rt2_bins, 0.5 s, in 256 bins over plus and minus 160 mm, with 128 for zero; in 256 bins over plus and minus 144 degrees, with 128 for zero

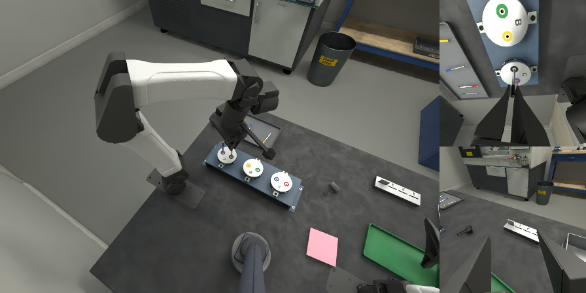R 283 -368 128, 80 53 -27, 58 -80 14, 75. L 220 178 114, 9 25 -96, -93 37 0, 10. Camera -99 36 633, 48 28 -83, 51 -86 0

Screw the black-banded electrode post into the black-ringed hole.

0 128 128 128 128 128 128 0 128 128 128 128 128 128 255
